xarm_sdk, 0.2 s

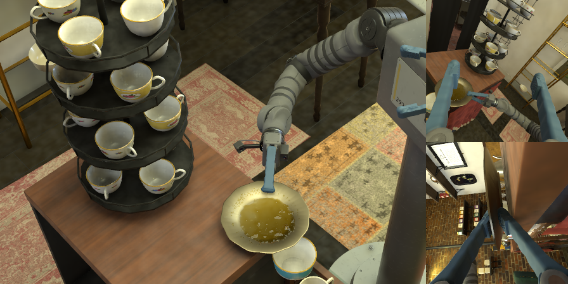R 525 -14 24, 54 84 2, 4 -1 -100, 2. L 310 170 463, 76 -63 -19, -55 -77 32, 124. Camera 1054 970 1480, -24 -62 -75, -90 43 -6
right.set_servo_cartesian([524.7, -13.7, 24.1, -89.0, -2.4, -32.6])
right.set_gripper_position(16)
left.set_servo_cartesian([309.7, 170.2, 463.5, 121.1, -67.9, 21.2])
left.set_gripper_position(850)

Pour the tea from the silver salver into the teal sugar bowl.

right.set_servo_cartesian([526.2, -6.1, 23.0, -88.5, -2.5, -31.6])
right.set_gripper_position(0)
left.set_servo_cartesian([309.8, 170.5, 463.4, 121.0, -67.9, 21.2])
